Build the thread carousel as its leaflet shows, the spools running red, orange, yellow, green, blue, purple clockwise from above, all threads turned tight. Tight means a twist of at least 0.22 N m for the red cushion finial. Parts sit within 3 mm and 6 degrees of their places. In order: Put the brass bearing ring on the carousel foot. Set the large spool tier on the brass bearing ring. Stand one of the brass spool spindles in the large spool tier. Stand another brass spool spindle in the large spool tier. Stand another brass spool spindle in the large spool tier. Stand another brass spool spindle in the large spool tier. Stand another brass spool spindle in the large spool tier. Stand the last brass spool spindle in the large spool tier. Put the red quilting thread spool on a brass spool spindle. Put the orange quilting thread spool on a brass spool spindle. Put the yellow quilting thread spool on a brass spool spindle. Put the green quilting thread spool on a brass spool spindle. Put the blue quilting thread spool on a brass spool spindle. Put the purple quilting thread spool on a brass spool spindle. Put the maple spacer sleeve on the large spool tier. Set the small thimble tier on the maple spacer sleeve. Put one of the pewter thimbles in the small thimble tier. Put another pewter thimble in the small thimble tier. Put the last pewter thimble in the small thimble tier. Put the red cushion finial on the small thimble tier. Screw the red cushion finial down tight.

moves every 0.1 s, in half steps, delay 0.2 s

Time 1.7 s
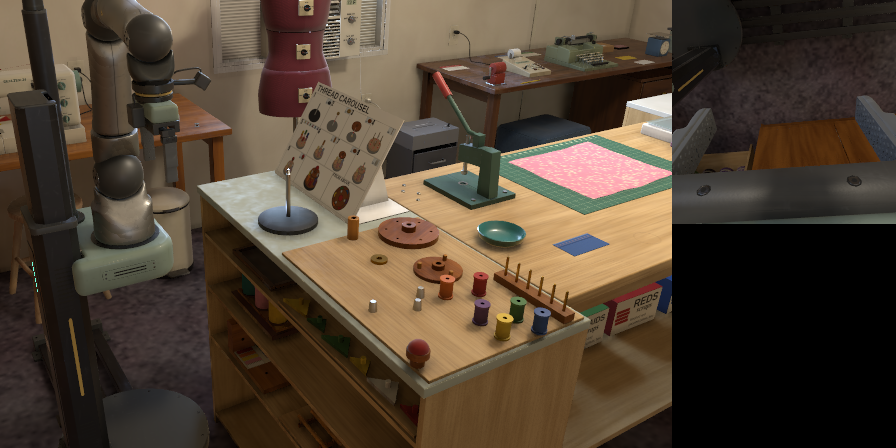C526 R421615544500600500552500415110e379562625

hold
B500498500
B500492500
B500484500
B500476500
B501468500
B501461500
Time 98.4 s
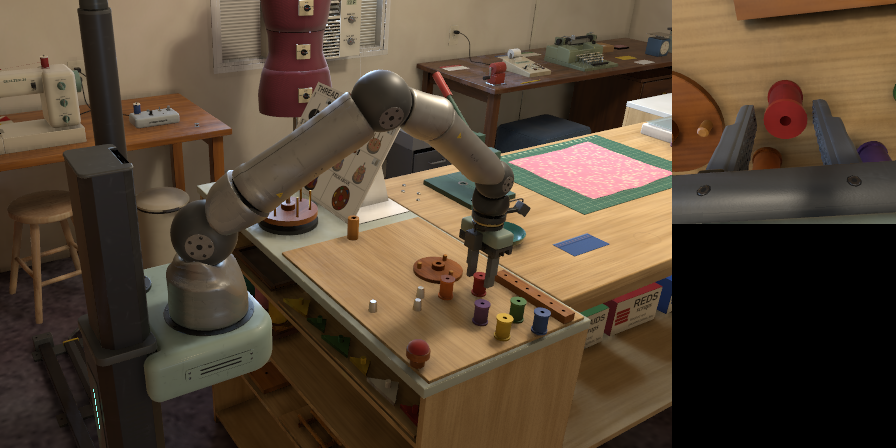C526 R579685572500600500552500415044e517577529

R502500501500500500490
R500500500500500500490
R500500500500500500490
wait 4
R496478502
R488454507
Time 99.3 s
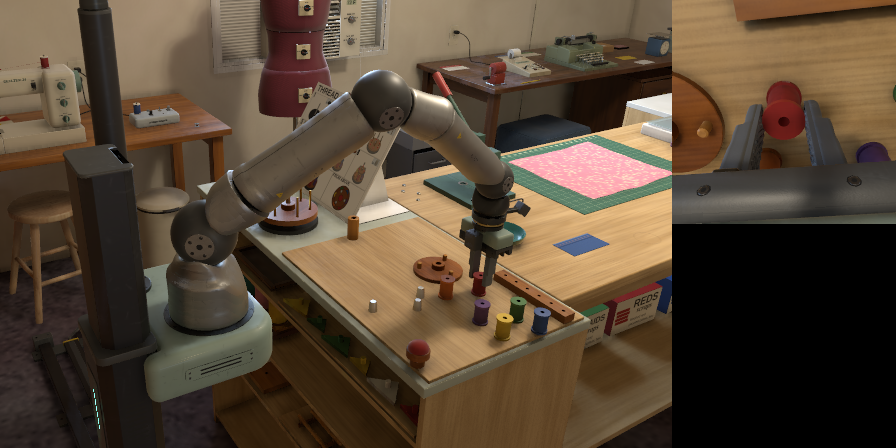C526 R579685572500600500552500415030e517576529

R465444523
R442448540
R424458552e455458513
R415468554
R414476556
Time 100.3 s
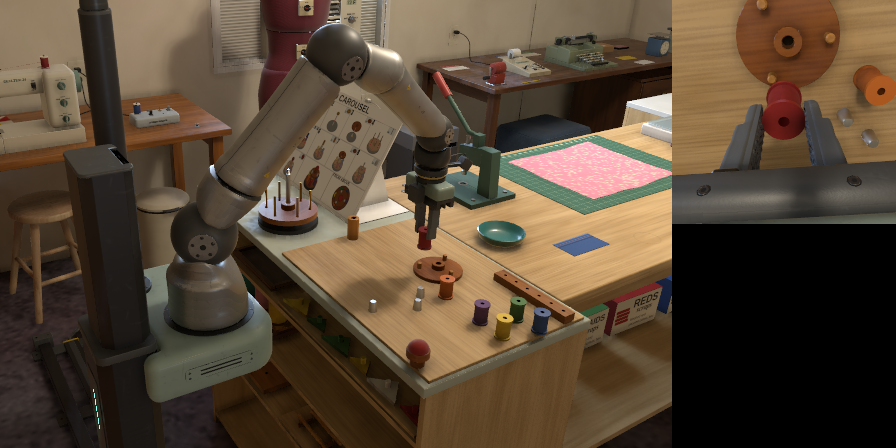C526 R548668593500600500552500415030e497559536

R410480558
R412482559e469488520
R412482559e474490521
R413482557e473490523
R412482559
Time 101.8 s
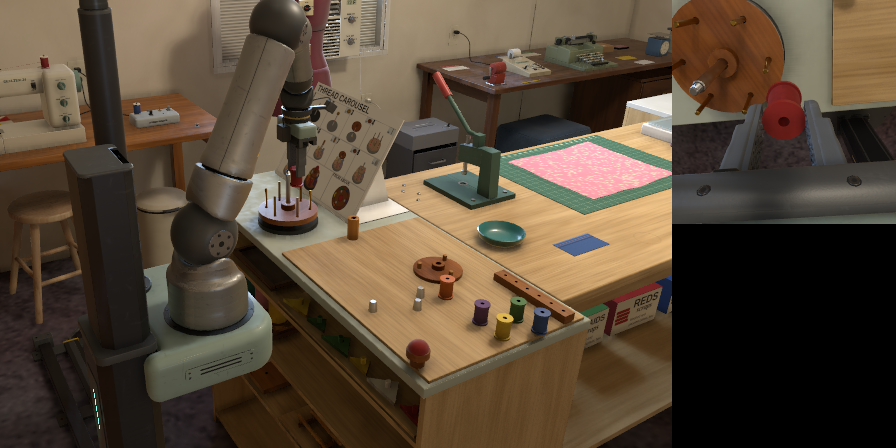C526 R474653642500600500552500415030e473554562

R476504515
R487506508
R498506503
hold
hold
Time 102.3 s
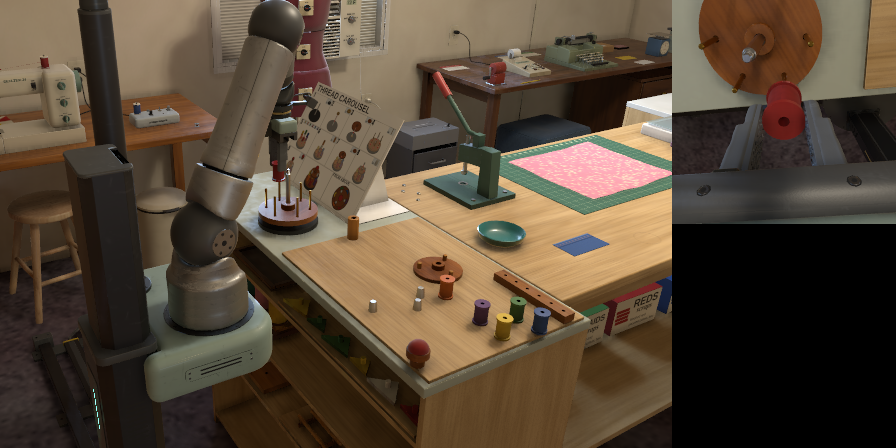C526 R466653647500600500552500415030e472555565

hold
R492516494
R484532492
R487536494
R495532497
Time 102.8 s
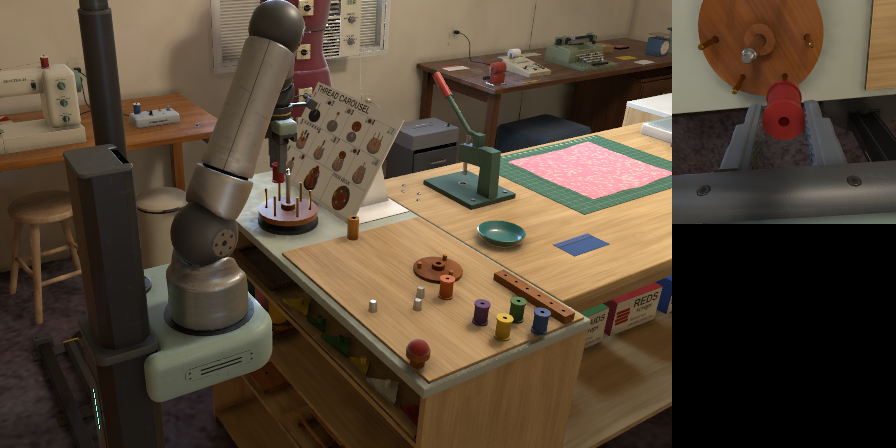C526 R466655646500600500552500415030e472555566

R497530498
R498532499
R500536500
R500540500
R498548499
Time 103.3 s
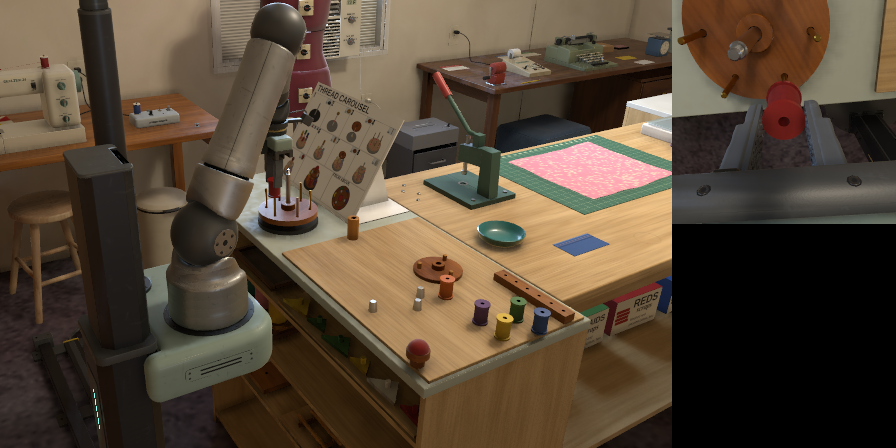C526 R464664645500600500552500415030e473558569

R498550499
R500538500
R500520500
R500508500
hold
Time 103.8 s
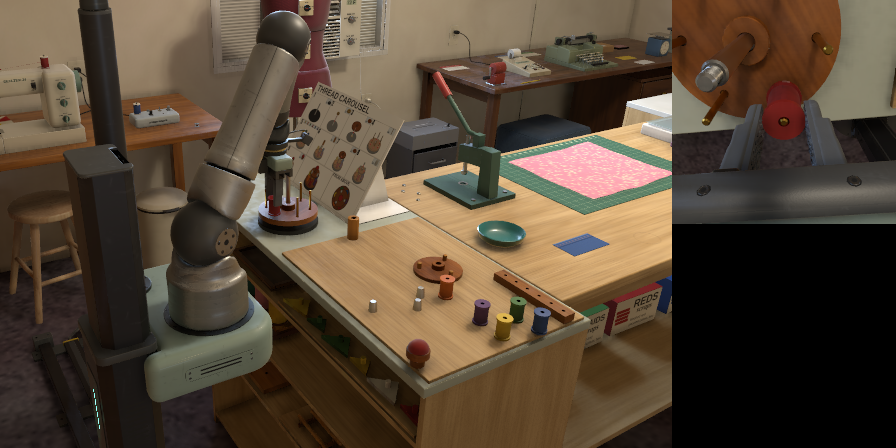C526 R464676645500600500552500415030e475562575

hold
R500500500500500500511
hold
hold
hold
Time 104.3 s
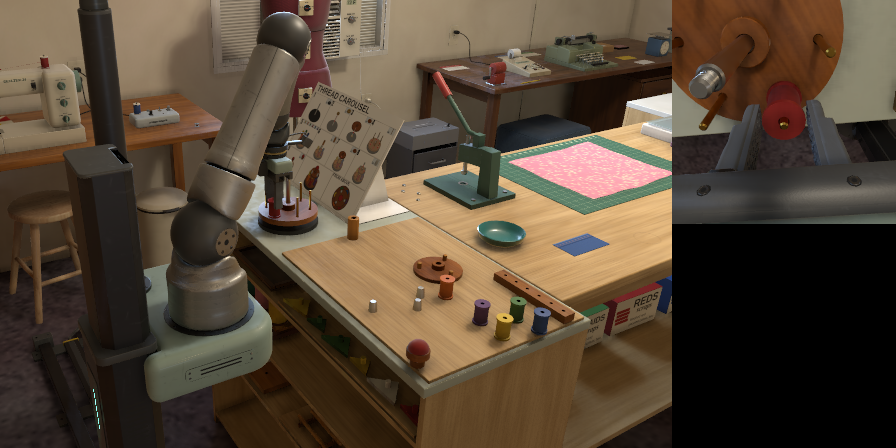C526 R464677645500600500552500415041e475562575

R500496500
R500478500
R501460498e500486478
R510454492
R524462482500500500503
R546476464
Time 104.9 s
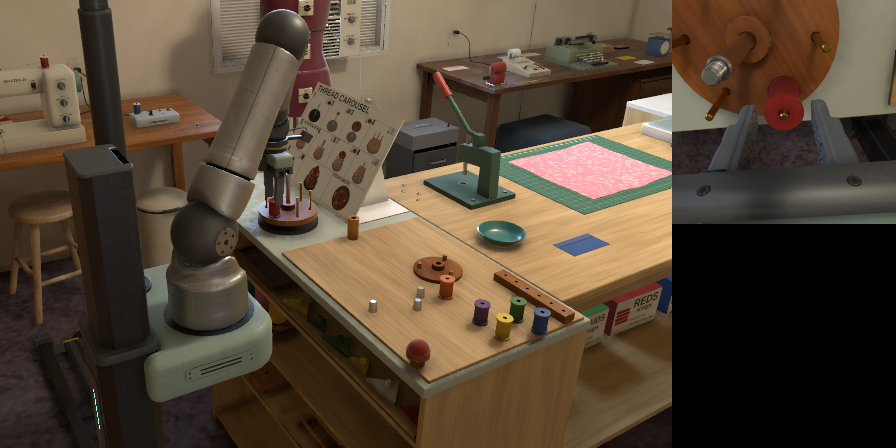C526 R464671645500600500552500415041e475559571

R567488447
R579498437
R580504436
R582506435
R582506435e520492456
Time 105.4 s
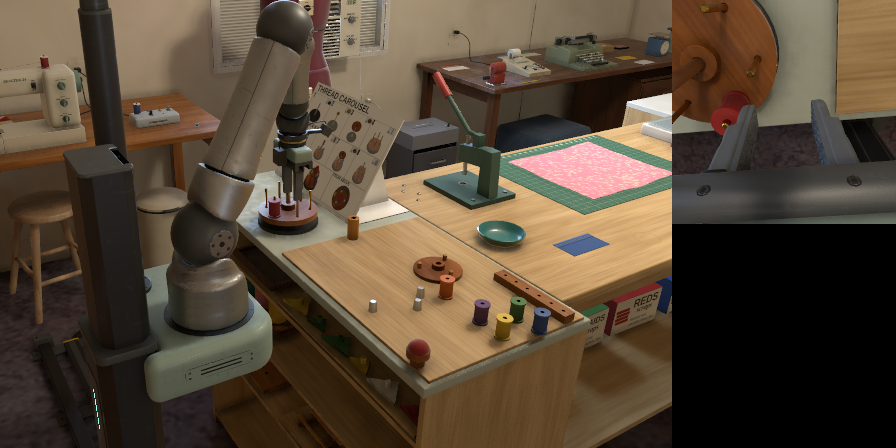C526 R478667634500600501552501415045e476555561

R581504434e520494456
R582504435
R582506435
R582506435
R581504434
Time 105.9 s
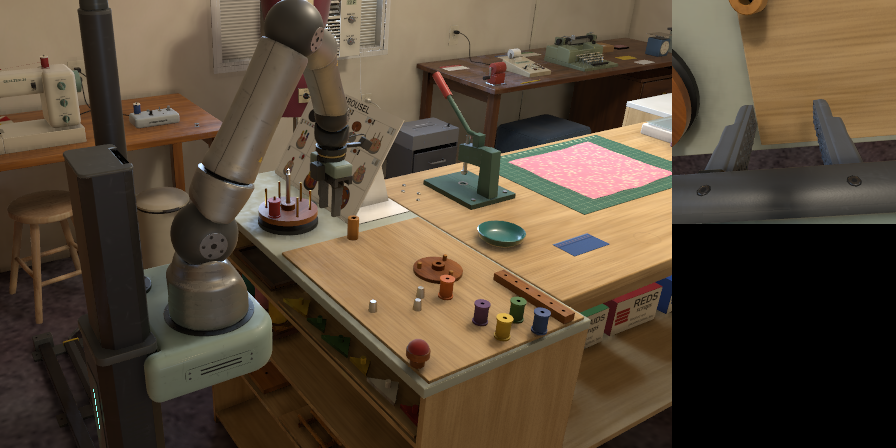C526 R500668616500600501552501415044e481552548

R581504434
R582504435
R582506435
R581506437e531512465
R581506434e533514465
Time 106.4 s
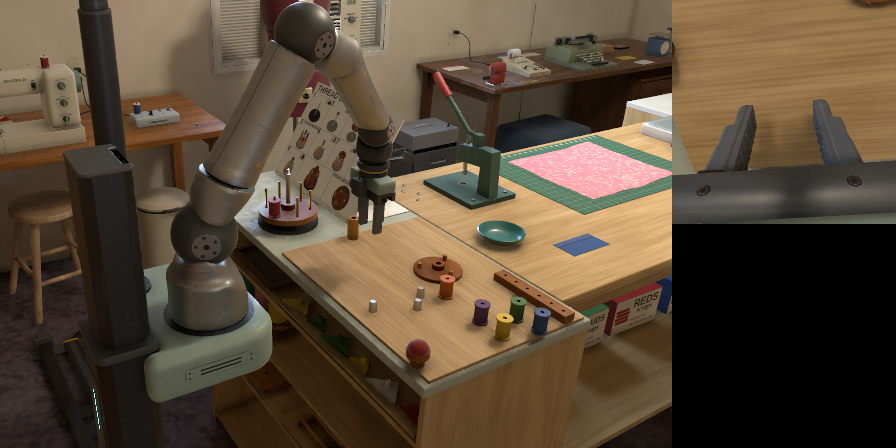C526 R523669598500600501552501415044e486552539

R582506435e531514468
R581508437e532518471
R577510439e533520472
R571514442
R559516453
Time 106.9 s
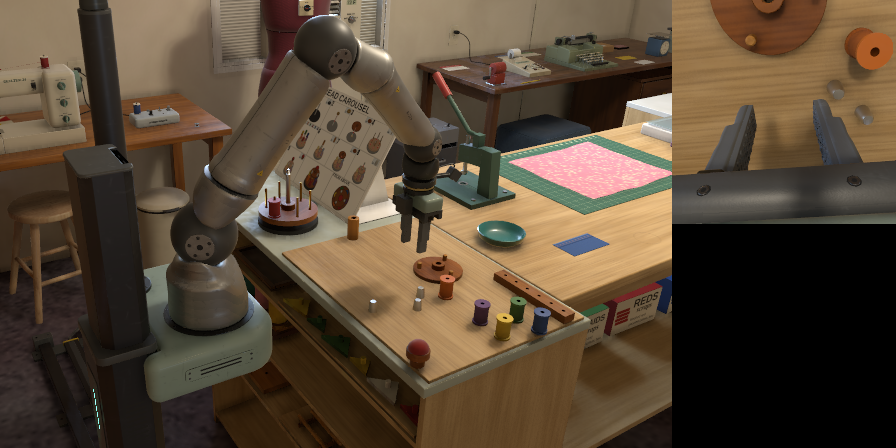C526 R545671580500600501552501415044e495557530

R545520465
R526520479
R514520490
R505514496
R501508498
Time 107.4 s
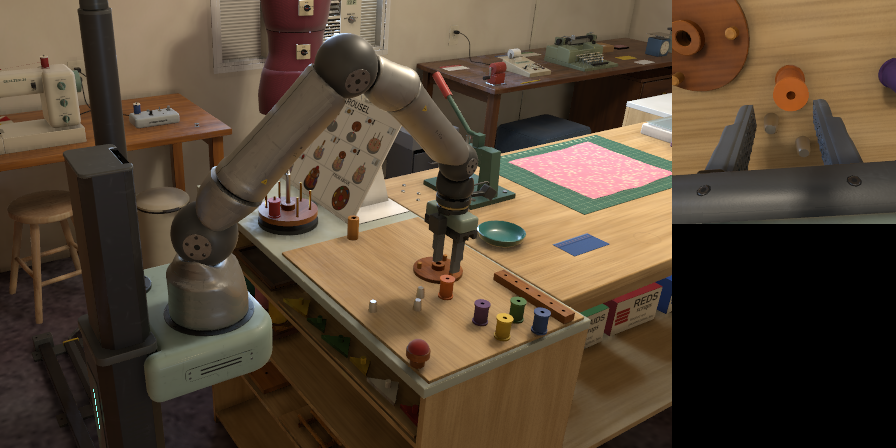C526 R560676569500600500552501415044e503562525

hold
hold
hold
R502518501
R502534501
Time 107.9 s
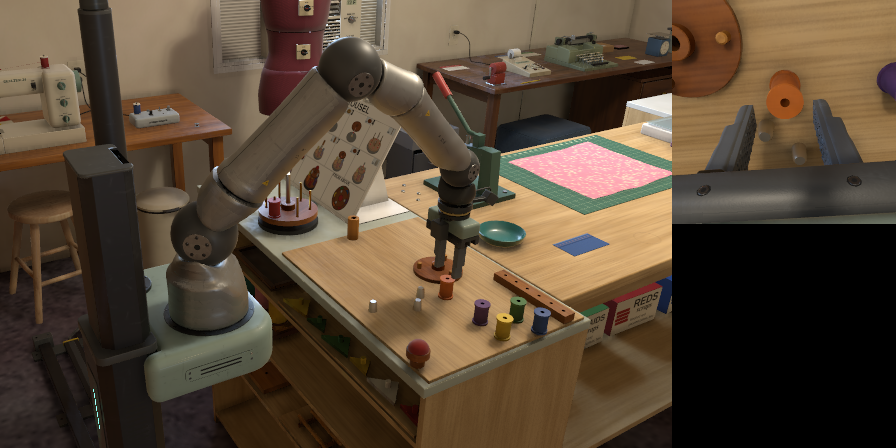C526 R560678568500600500552500415044e504563525

R502534501
R500524500
R500516500
R500508500
R500502500
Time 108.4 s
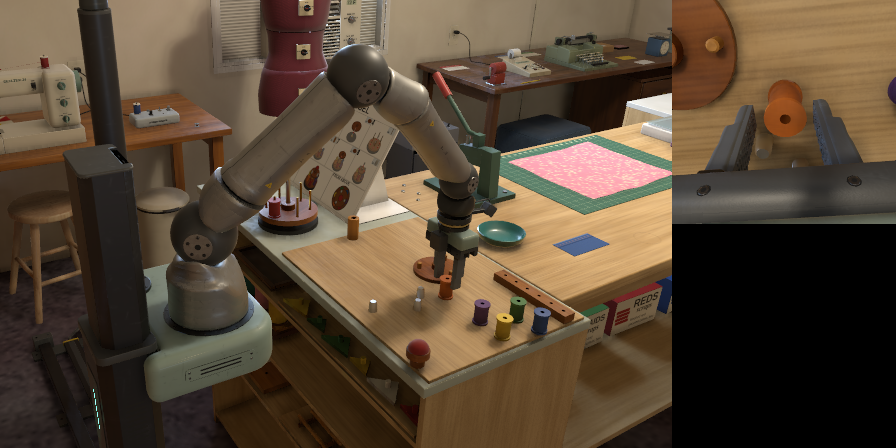C526 R561685568500600500552500415044e508566526

hold
R500500500500500500460
R500500500500500500460
R500500500500500500469
hold
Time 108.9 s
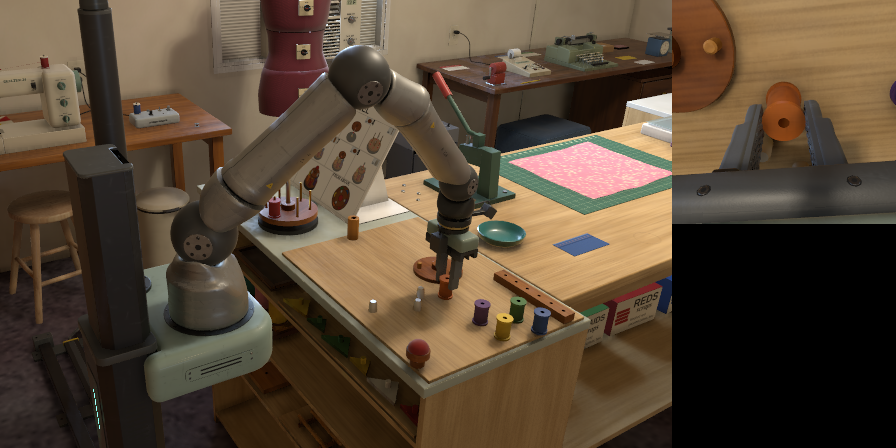C526 R561686568500600500552500415030e508566526

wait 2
R497476501
R488454507
R461444519
R433448532
R414458541e442458511
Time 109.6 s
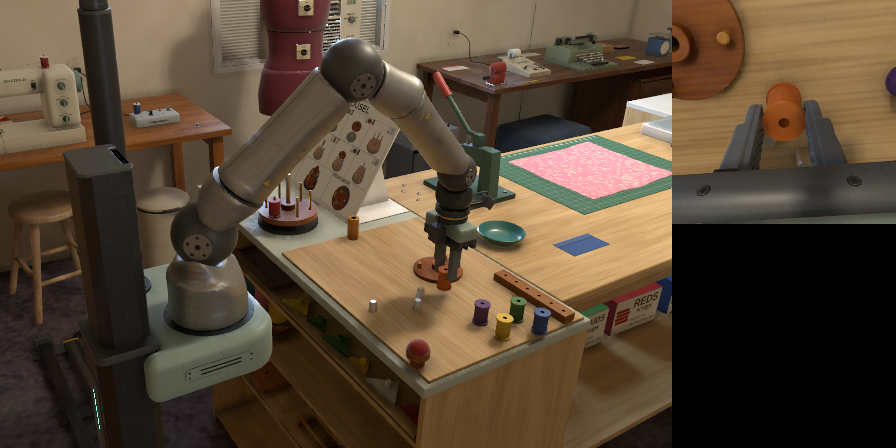C526 R558679569500600500552500415031e505564526

R407468546e443464512
R404476546
R401480547
R403482548
R403482550
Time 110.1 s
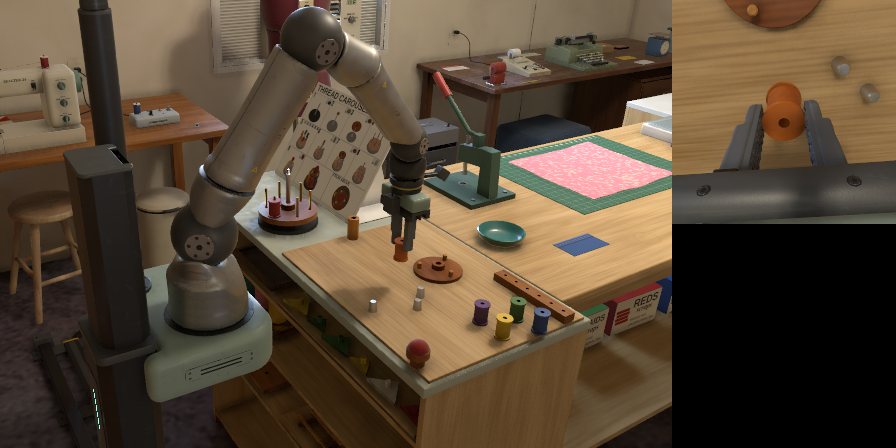C526 R531669582501600500552500415031e485551531

R405482554
R409482557
R413482562
R415480568
R419482573
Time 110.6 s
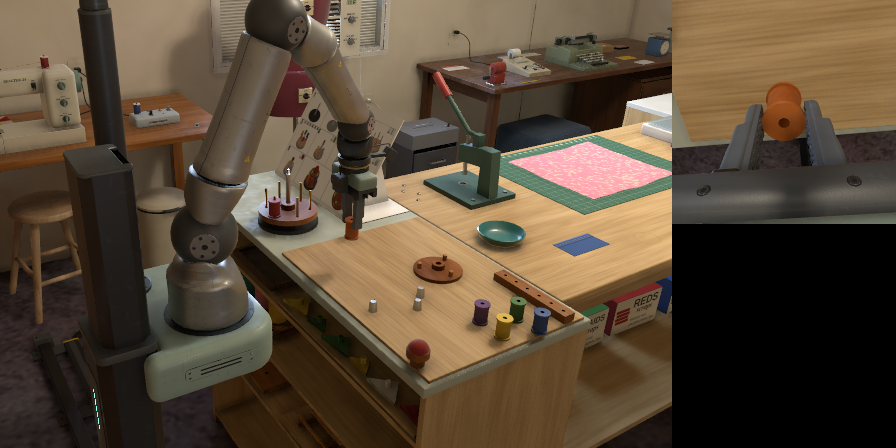C526 R508664596500600500552500415031e474547536

R424482577e500506529
R429482580e511510534
R433482585
R437482590
R440482592
